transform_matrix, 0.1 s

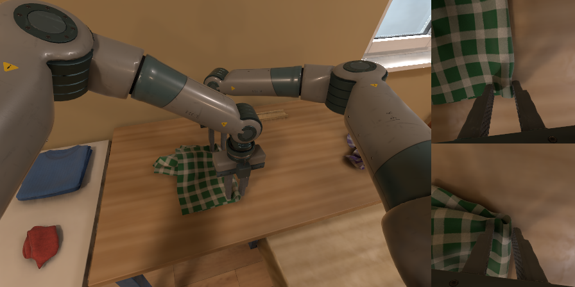R 682 -170 867, 0 0 -100, 2 -100 0, 30. L 469 -169 868, 0 0 -100, 2 -100 0, 32. Base. Head -14 41. Camera 138 -23 1384, 72 -19 -66, -25 -97 0
right matrix: 1.000 0.015 0.001 0.682 0.015 -1.000 -0.002 -0.170 0.001 0.002 -1.000 0.867; gripper: 0.030
left matrix: 1.000 0.017 0.000 0.469 0.017 -1.000 0.002 -0.169 0.000 -0.002 -1.000 0.868; gripper: 0.032
base: 0.000 0.000 0.000
head: -0.251 0.720

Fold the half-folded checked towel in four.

right matrix: 1.000 0.015 0.001 0.682 0.015 -1.000 -0.002 -0.176 0.001 0.002 -1.000 0.867; gripper: 0.035
left matrix: 1.000 0.018 0.000 0.469 0.018 -1.000 0.001 -0.173 0.000 -0.001 -1.000 0.868; gripper: 0.037
head: -0.252 0.721
